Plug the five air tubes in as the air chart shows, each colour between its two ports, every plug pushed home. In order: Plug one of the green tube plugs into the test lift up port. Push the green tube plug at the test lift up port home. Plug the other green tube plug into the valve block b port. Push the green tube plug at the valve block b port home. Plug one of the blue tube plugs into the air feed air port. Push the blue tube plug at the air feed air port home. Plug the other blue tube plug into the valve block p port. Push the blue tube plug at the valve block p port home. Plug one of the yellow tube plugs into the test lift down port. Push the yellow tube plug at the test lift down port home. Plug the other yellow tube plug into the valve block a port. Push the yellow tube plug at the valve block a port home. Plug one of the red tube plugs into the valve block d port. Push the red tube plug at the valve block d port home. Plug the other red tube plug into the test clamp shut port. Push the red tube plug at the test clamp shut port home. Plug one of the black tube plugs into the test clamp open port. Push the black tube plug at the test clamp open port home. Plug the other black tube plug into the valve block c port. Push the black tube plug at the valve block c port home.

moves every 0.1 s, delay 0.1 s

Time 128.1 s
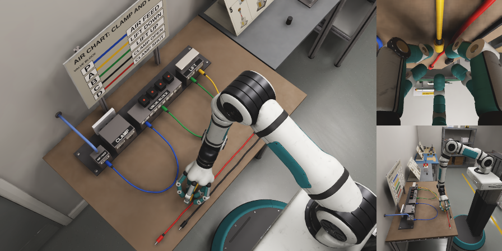C568 R503845316469575442523446419038t500473646i525492646m516522646r484522647l474492646e536697341

R499500501500501500500
R497499502500503500500
R496499503500504500500
R495499504500504500500
R495499505500504501500
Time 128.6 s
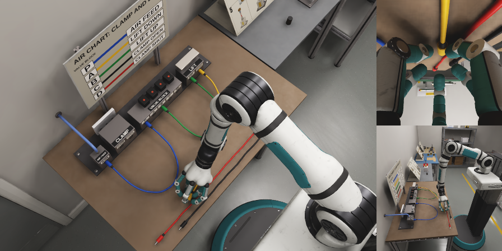C568 R501846317467575443519446418038t500473646i525492646m516522646r484522647l474492646e535699341

R499500506499503502500
R505501508497501502500
R507501509496500502500
R507502508496500502500t500501500i499500500m499499500r501499500l501500500
R504502504498500502500
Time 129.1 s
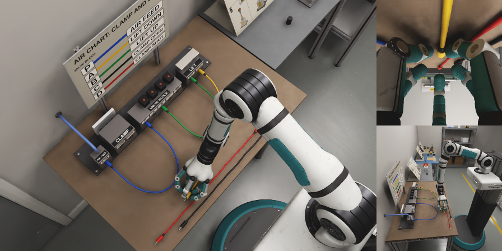C568 R502847321463572441518443420038t500473646i525492646m516522646r484522647l474492646e537701344

R501502500t500505498i493502497m496494497r505494497l507502497
R499502498t500502500i498501500m499498500r501498500l502501500
R499502497t500503501i497501501m498497501r502497501l503501501
R500502498t500502502i498500502r501498502l501501502
R501502499t500503501i496501501m498497501r502497501l503501501
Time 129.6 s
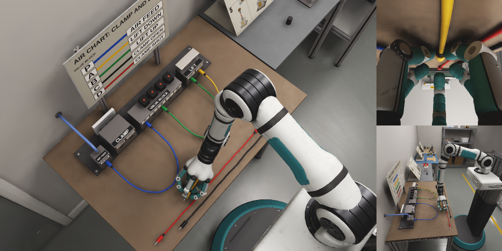C568 R502848321462570440519443420030t500478646i521493646m513518646r487519647l478493647e538704346

R501503499t500504501i496501501m497496500r503495500l505502500
Rt500504500i495501500m497495499r504495499l506502499
Rt500499500i500499500m497496499l506502499
Rt500503498i493500496m495494496r505494496l507502496
R501497499t500508495i485502491m492489492r508489491l513504492
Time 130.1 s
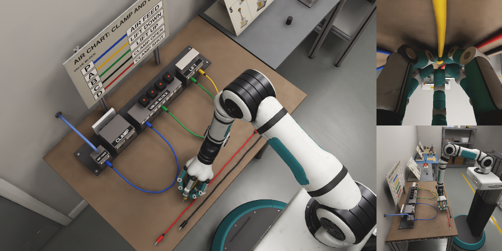C568 R502849321462571440519443420017t500483646i517496646m510513646r491513646l484495646e537704346

R501492499t500511494i483503490m491488490r509487490l514504490
R501485500t500505497i491501495m497496497r503495497l505502497
R501482500t500502500i495499498m500501501r500500501l498501501
R501488499t500501500
hold
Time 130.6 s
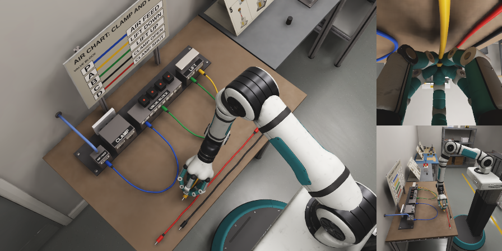C568 R501843321462571440519443420008t500485645i515498645m507508643r494508643l490496643e538700345

R501499500t500503499i493499498m499499500l501501500
hold
hold
hold
R500493505499504500500t500504498i493500497m498498499r502498499l502501499
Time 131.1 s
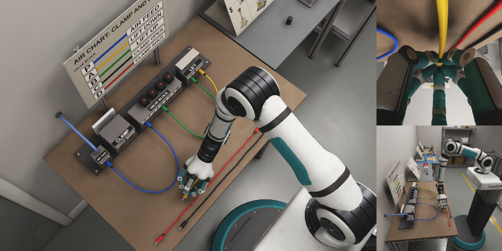C568 R501843321462570440519443420009t500485646i515498646m507509644r493509644l489496644e538699344

R498488510499507501500
R498486514499510501500
R498487517499513501500i494499497m499499499l501501500
R497488520499515501500r501499499
R496489521499517501500t500503499i494499498
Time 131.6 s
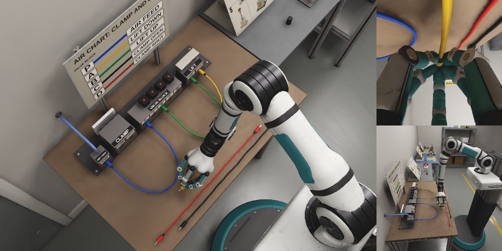C568 R499837329449569448503441419009t500485646i515498646m507509644r493509644l490496644e544694346

R496491521500518501500m499499500l500501500
R496492521500518500500
R496494521500517500500
R496495520500517500500
R496496520500518500500
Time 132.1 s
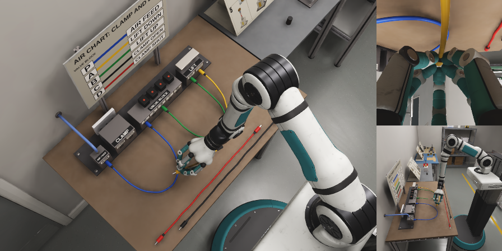C568 R496833340436568465479441422009t500485646i515498646m507509645r493509644l489496644e547691347

R496496520501518500500
R496497520501518500500
R496497520500518500500
R496498520500517500500
R495499520501517500500
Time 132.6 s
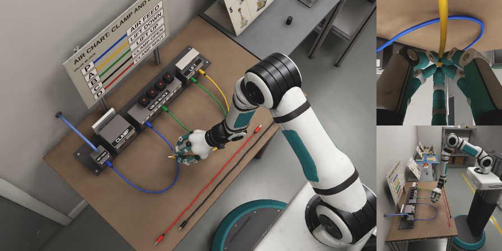C568 R493832352428569488454441434009t500485646i515498646m507509645r493509644l489496644e548688347

R495499521501518499500
R495499520500518499500t500504498i493499497m498498499r502497499l502501499
R494500520500518500500m499498499r502498499
R494501520500518499500i492500496m498497498r503497498
R494502521500517499500i493499497m499498499r502498499
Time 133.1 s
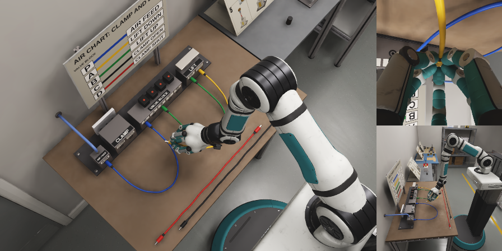C568 R490833366430570515432442455009t500485646i515498646m506509645r493509645l490496644e544688344

R493502521500517499500i492500497m498498498r503497498l503502499
R492503522500518498500i493499497m499499499r502498499l501501499
R491504521500518498500t500504498i492500496m498498498r503497498l502502499
R491506521500517498500t500505498m498497498l503502498
R491507520499516498500
